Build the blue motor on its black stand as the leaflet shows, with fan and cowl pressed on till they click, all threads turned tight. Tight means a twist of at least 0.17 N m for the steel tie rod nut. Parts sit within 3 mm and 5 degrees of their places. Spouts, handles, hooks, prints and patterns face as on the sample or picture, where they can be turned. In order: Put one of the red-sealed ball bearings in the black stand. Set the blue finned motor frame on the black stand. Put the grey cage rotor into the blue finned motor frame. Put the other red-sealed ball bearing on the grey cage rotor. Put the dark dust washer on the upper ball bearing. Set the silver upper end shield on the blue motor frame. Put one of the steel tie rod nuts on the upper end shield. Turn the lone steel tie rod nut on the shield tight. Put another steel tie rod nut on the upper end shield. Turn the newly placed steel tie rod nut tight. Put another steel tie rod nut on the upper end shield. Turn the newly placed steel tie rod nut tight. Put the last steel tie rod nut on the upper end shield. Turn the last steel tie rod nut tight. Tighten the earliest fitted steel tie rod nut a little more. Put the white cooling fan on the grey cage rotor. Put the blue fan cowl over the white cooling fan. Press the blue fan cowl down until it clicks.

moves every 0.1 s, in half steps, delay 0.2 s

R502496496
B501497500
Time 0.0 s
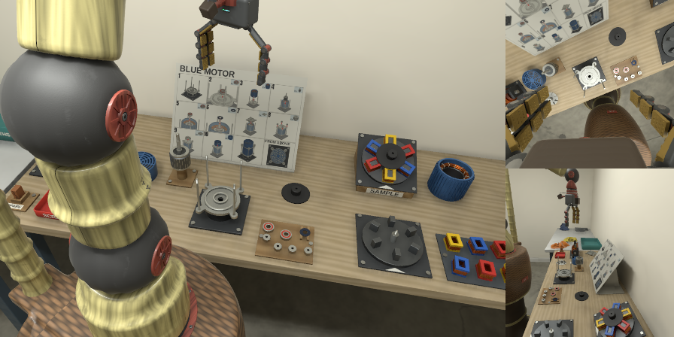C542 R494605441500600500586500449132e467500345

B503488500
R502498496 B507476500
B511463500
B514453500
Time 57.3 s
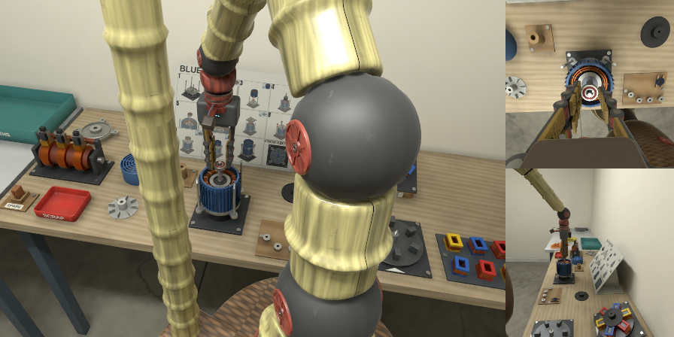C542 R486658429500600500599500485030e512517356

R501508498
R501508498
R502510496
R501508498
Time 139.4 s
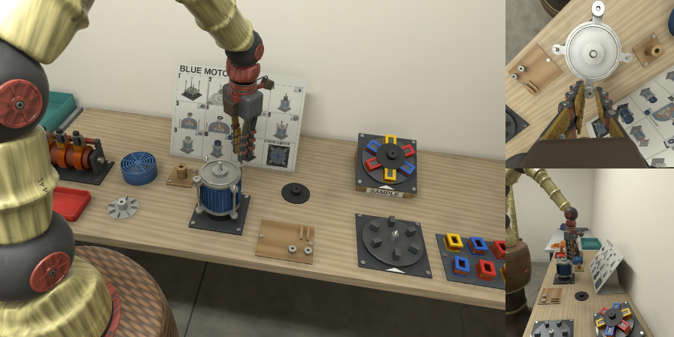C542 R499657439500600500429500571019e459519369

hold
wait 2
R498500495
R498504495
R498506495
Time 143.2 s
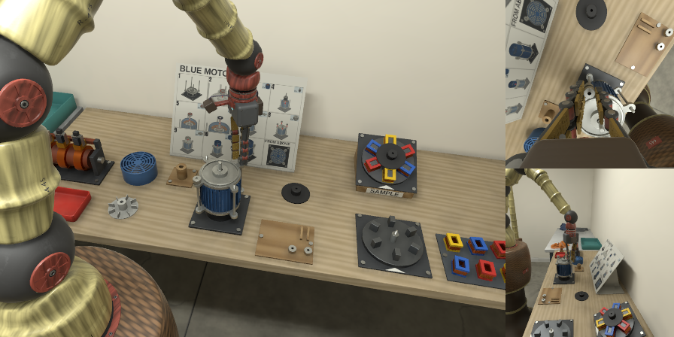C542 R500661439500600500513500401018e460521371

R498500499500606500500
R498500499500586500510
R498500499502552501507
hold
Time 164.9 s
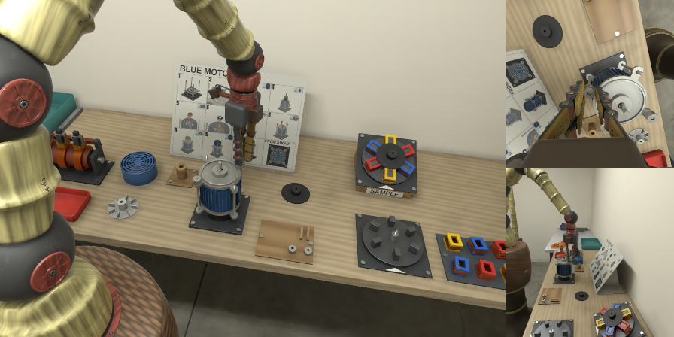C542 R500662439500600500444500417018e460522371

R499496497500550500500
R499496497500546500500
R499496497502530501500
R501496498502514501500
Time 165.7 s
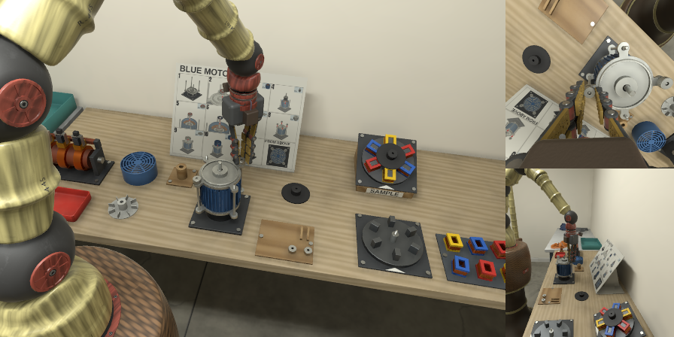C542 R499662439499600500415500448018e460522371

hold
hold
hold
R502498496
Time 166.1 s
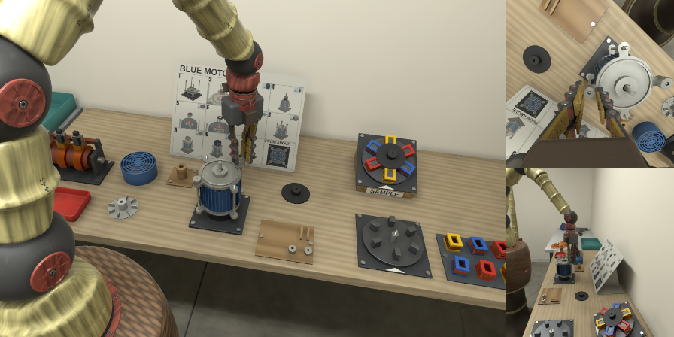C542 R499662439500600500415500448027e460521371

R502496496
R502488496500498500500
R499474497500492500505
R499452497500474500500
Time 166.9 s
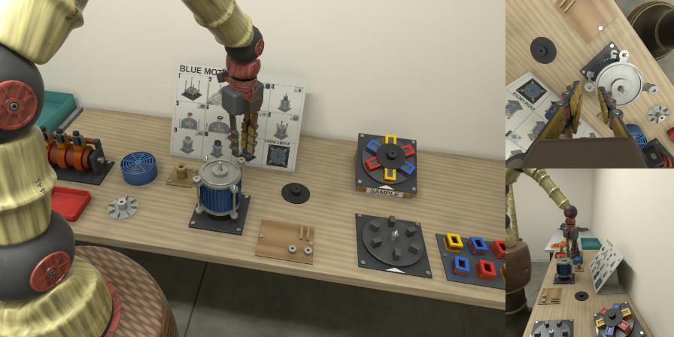C542 R500652438500600501429501429031e458518367

R560478421498398499500
R566496415498398499500
R565500417498398499500
R565504417498398499500
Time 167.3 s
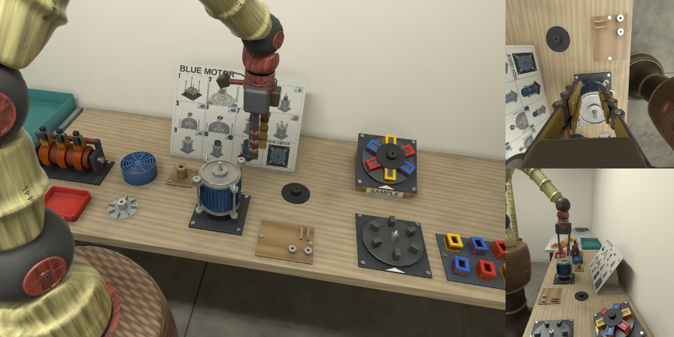C542 R512644423500600501500501400032e459513356

R562510418498396499500
R560524421498396499500
R556540425499398497500
R548560435499398497500
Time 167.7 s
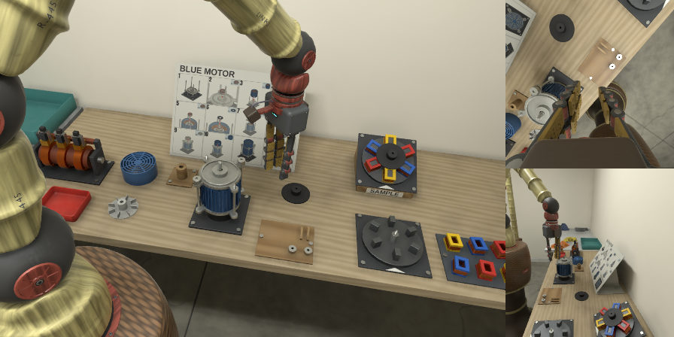C542 R525647407499600501566501425032e464513351

R537574447499398497500
R526588464499398497500
R515596476499398497500
R507596488499402497500
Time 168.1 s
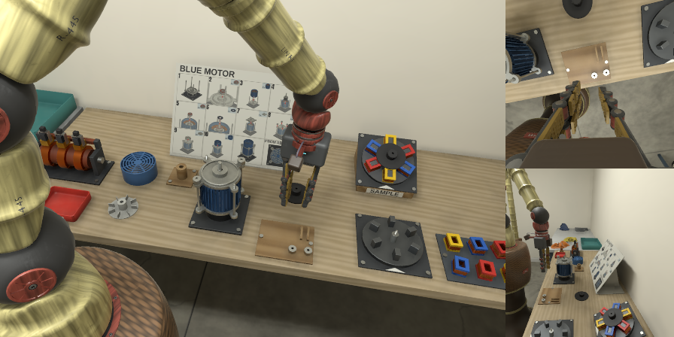C542 R533661396499600501599501486032e473519351

R501590494499410497500
R498574499499434497500
R497558501501460498500
R497538501
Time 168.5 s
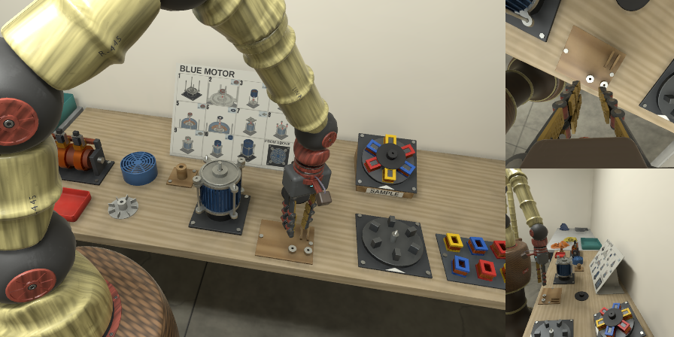C542 R535680395499600500589501545032e482528357

R496524498501496498500
hold
hold
hold
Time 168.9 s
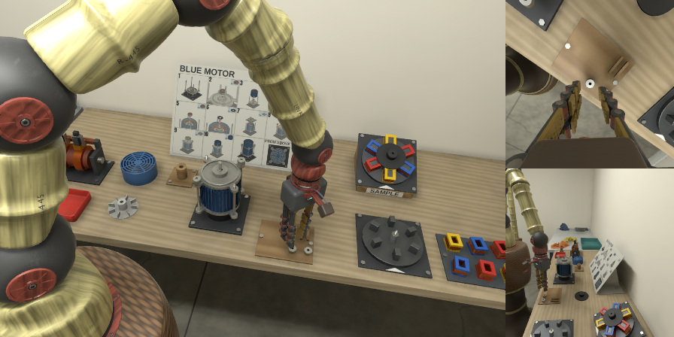C542 R535686395500600500586500552032e485531359

hold
hold
R496498503
hold
hold
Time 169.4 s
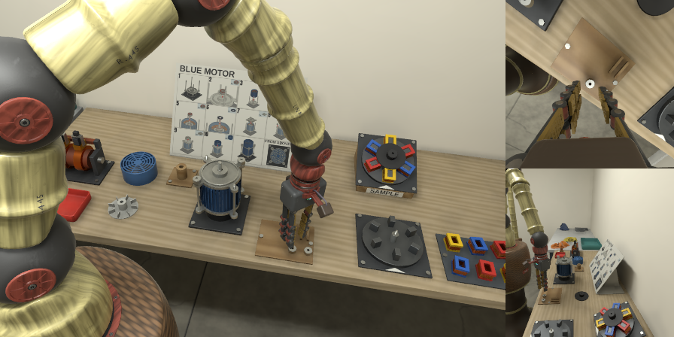C542 R534686395500600500586500551032e485531359

hold
R498504499
R498516499
R498532499
R498542499
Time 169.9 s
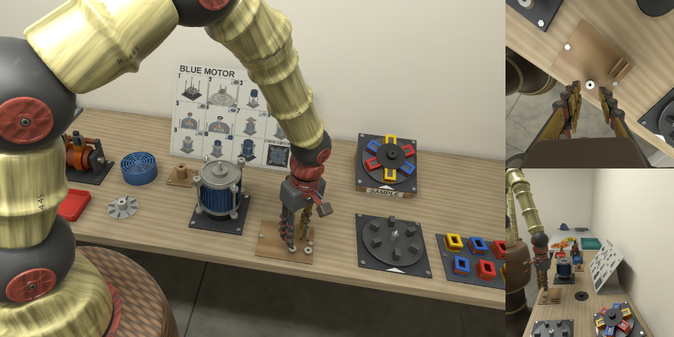C542 R534687395500600500586500551032e486532360

R498540499
R498530499
R498518499
R498512499
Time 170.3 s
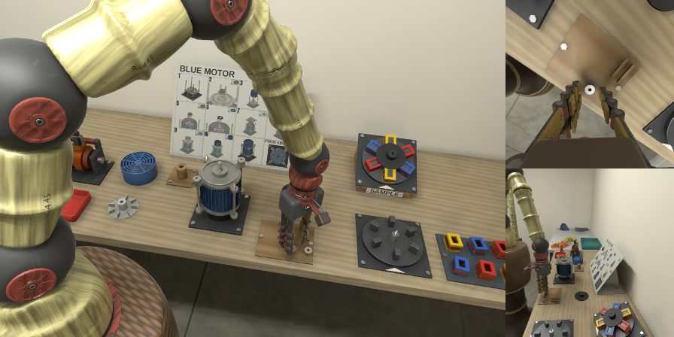C542 R534696395500600500586500551032e489538362

R498504499
hold
hold
R498496499500500500483
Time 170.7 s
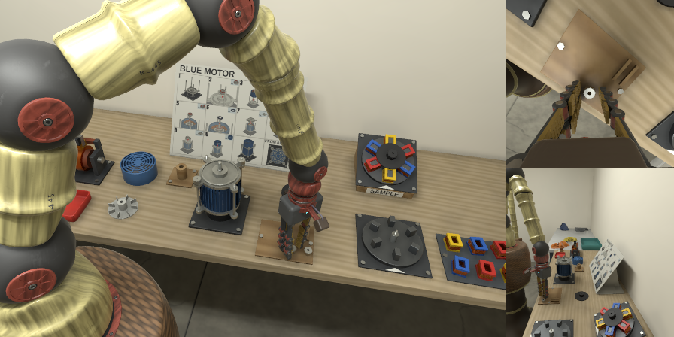C542 R535698395500600500586500551032e490539363

hold
R498498499
hold
hold
hold
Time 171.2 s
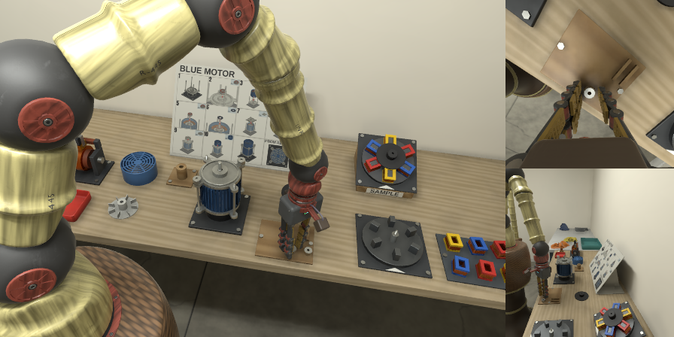C542 R535698395500600500586500551023e490539363

hold
R498496499500500500495
hold
hold
hold
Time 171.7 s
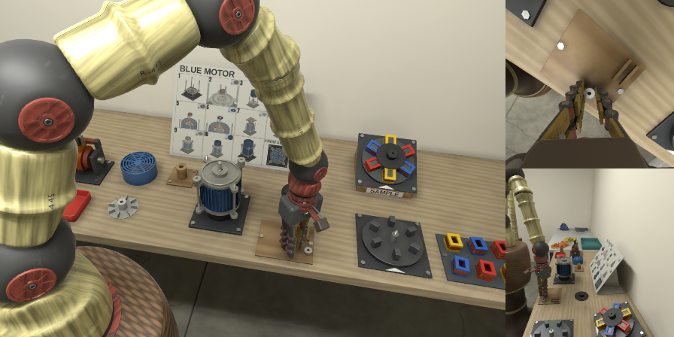C542 R535698395500600500586500551019e490539363

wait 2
R496486498
R496472498501498498500
R498448499501496498500
R496428498500492500500
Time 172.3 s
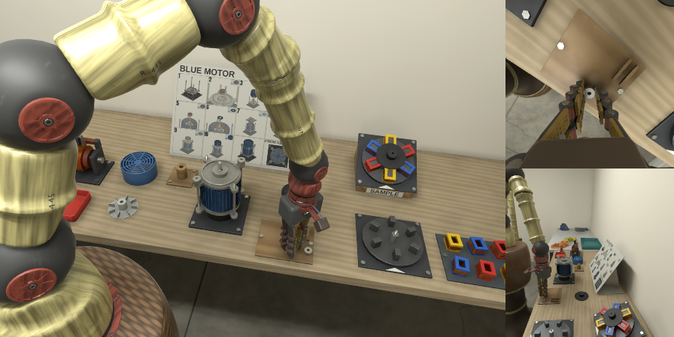C542 R535697395500600500586500552018e489537362

R500402500500474500500
R497388501499454502500
R495378502499442502500
R491378504499440502500
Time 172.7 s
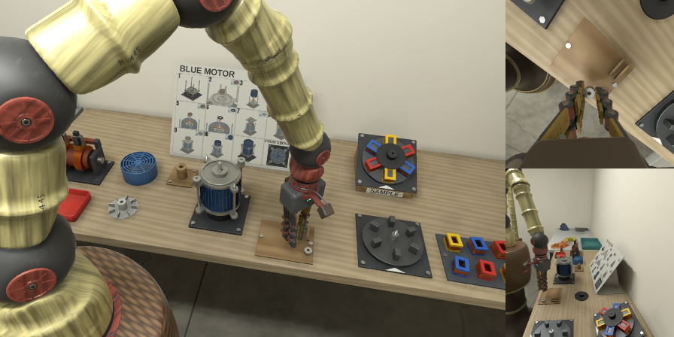C542 R534685395500600501581499558018e484530358

R478384516500438500500
R462394529500438500500
R439414547498436499500
R425434560497438501500
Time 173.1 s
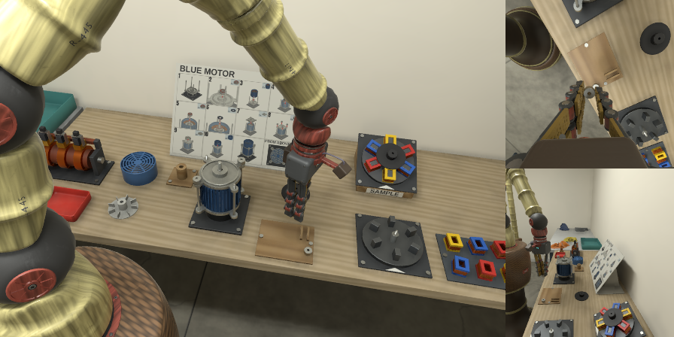C542 R532658397500600501546499589018e469516350

R413460569499438502500
R409480574501438503500
R406492574501438503500
R406496574502438501500
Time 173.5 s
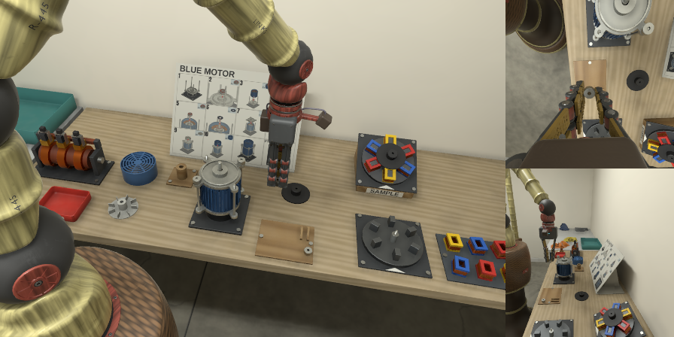C542 R519647408501600500510500600018e460512350

R406498574502438501500
R406498574502438501500
R408498575501438503500
R409500574501438503500
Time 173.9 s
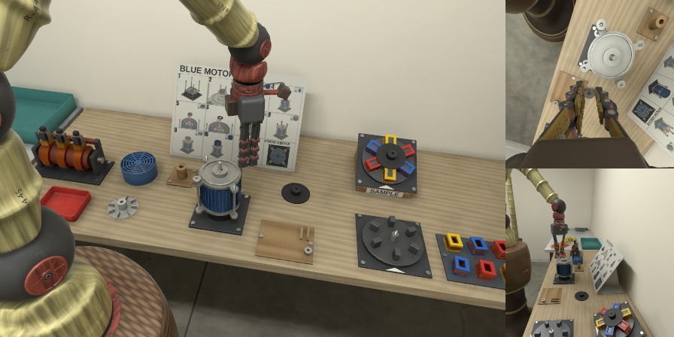C542 R498647425501600499462501592018e452512356

R417508567501442503500
R429518557504448502500
R453534536504464502500
R477542517502478501500
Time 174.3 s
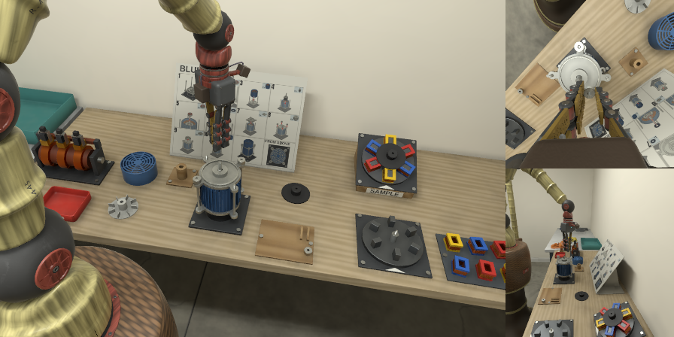C542 R480647439501600499427501569018e447514364

R494538503501490503500
R498526499
R501510498
R500502496
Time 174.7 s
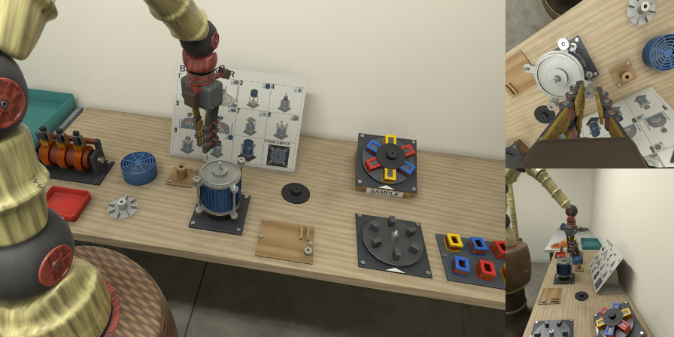C542 R475655443500600500418500557018e448517369

hold
hold
hold
hold
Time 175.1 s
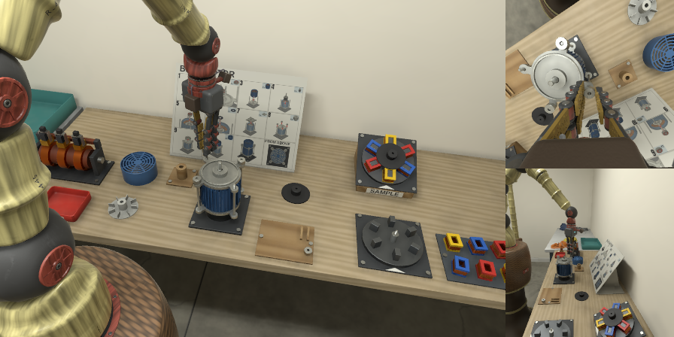C542 R475657443500600500418500558018e448517369

R502496496
R503496495
hold
R502498496
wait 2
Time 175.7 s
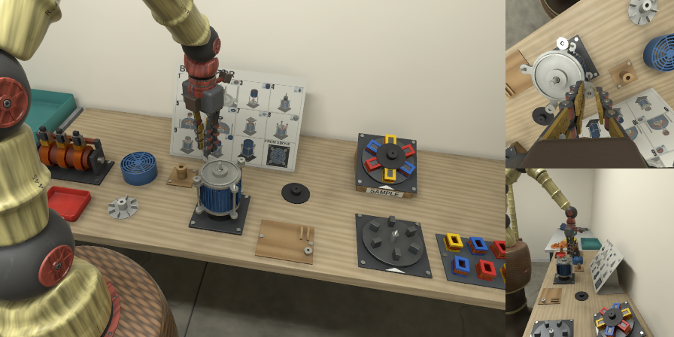C542 R476657443500600500418500558018e448517369

R501498498
R499502497
R499506497
R500508496
R502506496
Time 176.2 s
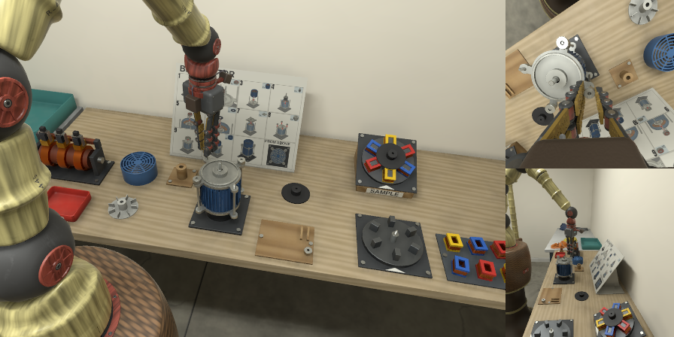C542 R476657443500600500418500558018e448518370

R502506496
R501506498
R499508497
R499508497
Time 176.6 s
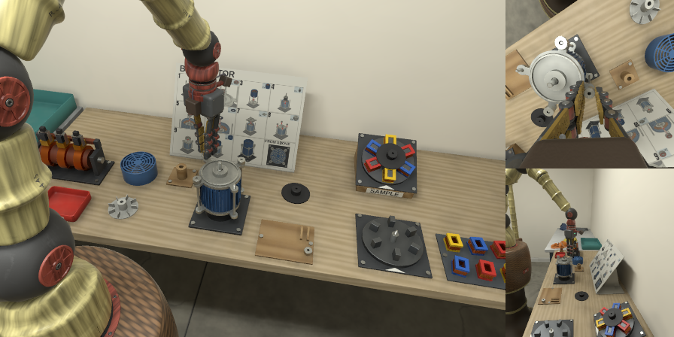C542 R476660443500600500418500558018e449518371

R500506496
R502502496
R502502496
hold
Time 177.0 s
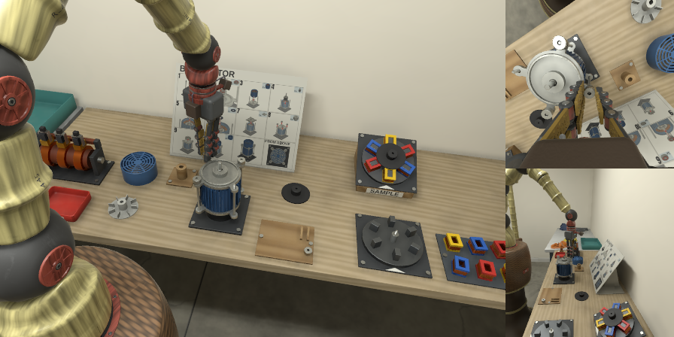C542 R476661443500600500418500558018e449519371

hold
R501502498500530500500
R501502498500564500500
R502502496500594500500
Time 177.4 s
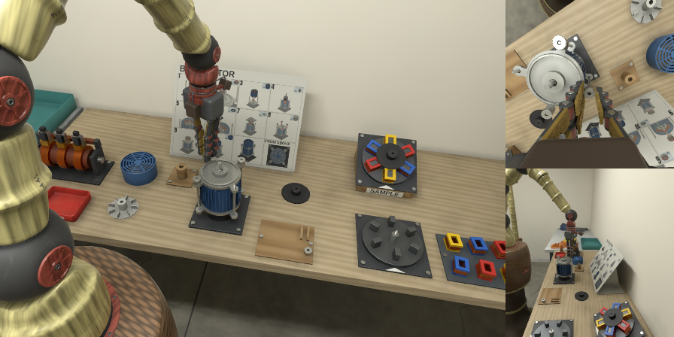C542 R476661443500600500419500559018e449519371

R502502496500610500500
R502502496500618500500
R500502496500620500500
R500502496500620500500
